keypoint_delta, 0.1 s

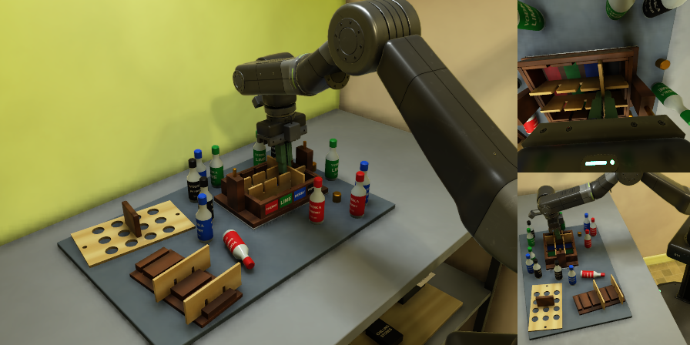R 52 544 1011, 8 99 -10, 78 0 63, 3. Base. Camera 621, -1 48 88, 100 2 0

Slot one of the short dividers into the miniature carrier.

R500508500503501503496501498 B500500500
